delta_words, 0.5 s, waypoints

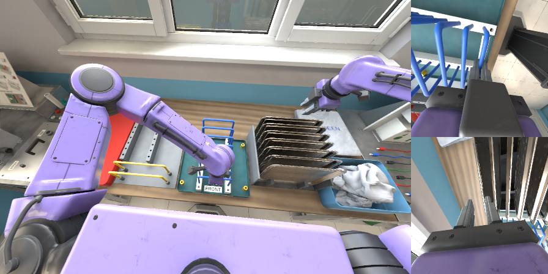R 413 414 397, 3 95 31, -8 31 -95, 28. L 40 587 159, 0 100 0, -10 0 -100, 8. Base. Head 5 58. Camera 1531, 0 85 53, 100 0 0

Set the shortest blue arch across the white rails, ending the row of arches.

R right 0 L down 21 near 1 tipaway 0 open 14 B500500500
